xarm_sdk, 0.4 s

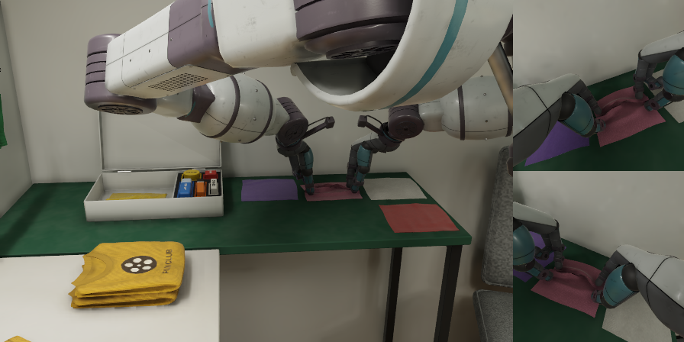R 662 -281 21, 6 27 -96, 94 -34 -4, 3, tips 22 42 153, 24 77 156, 9 54 93. L 705 -165 22, -12 -25 -96, -94 34 3, 4, tips 21 -42 153, 23 -78 156, 8 -54 93. Base. Camera -345 500 519, 84 -41 -35, -44 -90 -1
right.set_servo_cartesian([661.7, -280.9, 21.4, -177.8, -15.8, 69.6])
right.set_gripper_position(23)
right.move_thumb(21.5, 41.7, 153.4)
right.move_index(23.7, 76.8, 155.7)
right.move_middle(8.5, 54.1, 93.1)
left.set_servo_cartesian([704.6, -165.1, 21.5, 178.1, -16.2, -109.5])
left.set_gripper_position(28)
left.move_thumb(21.2, -42.0, 153.4)
left.move_index(23.4, -78.2, 155.9)
left.move_middle(8.3, -54.5, 93.0)
base.move(0.0, 0.0, 0.0)

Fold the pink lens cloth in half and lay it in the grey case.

right.set_servo_cartesian([657.3, -278.6, 19.8, -177.8, -15.8, 69.6])
right.set_gripper_position(2)
right.move_thumb(21.6, 49.0, 153.4)
right.move_index(25.1, 66.3, 155.3)
right.move_middle(8.5, 54.1, 93.5)
left.set_servo_cartesian([698.9, -162.8, 19.4, 177.8, -16.1, -109.5])
left.set_gripper_position(0)
left.move_thumb(21.4, -49.6, 153.4)
left.move_index(24.9, -65.6, 155.0)
left.move_middle(8.0, -54.5, 92.5)
base.move(0.2, -0.1, 0.0)
